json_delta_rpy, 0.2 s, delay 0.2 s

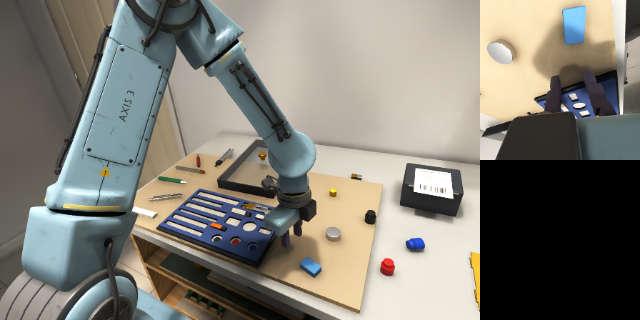R 433 -135 63, 0 -3 -100, -97 24 0, 33. Base. Camera 16 -303 499, 72 50 -48, 51 -85 -12

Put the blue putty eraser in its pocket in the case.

{"arm": {"position": {"x": -5.7, "y": -9.5, "z": -3.1}, "rotation": {"roll": 0.3, "pitch": -0.1, "yaw": -1.1}}}
